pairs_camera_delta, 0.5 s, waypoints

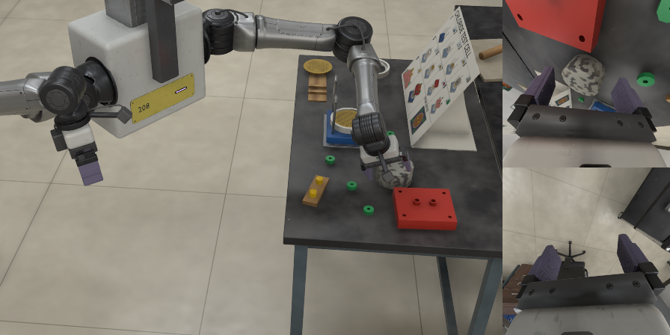R -334 -5 1491, 14 82 56, 37 48 -79, 94. L 367 2 1959, 41 56 72, -91 22 35, 94. Base. Camera 2088, 0 -79 -61

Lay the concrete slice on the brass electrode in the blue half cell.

R: position x=+0 y=+0 z=+0 | L: position x=+30 y=+37 z=+56 rotation rx=-13.4 ry=-14.8 rz=+19.2 | base forward=+0 left=+0 turn_left=+0.0
